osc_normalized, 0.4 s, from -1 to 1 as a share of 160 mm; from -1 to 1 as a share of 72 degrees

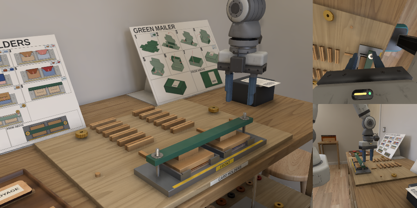R 408 -88 936, 0 0 -100, -99 -11 0, 45. Base. Camera 101 644 1191, 59 -74 -33, -79 -62 -2

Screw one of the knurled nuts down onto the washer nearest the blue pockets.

[0.370, -0.317, -0.001, 0.001, -0.001, 0.575, 0.17, 0.000, 0.000, 0.000]
